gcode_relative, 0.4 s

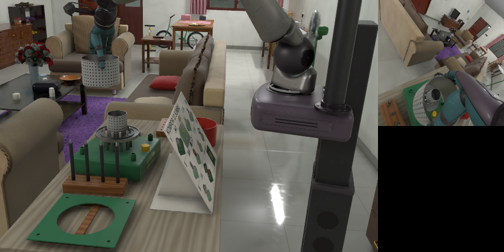R 652 92 413, 0 0 -100, 66 -75 0, 96, tips 15 -16 120, 21 111 120, 4 110 124, -12 107 121, -28 107 100. Base. Camera -3 1185 666, 28 -89 -35, -95 -31 3

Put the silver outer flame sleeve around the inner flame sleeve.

G91 G1 X5.4 Y-43.8 Z28.0
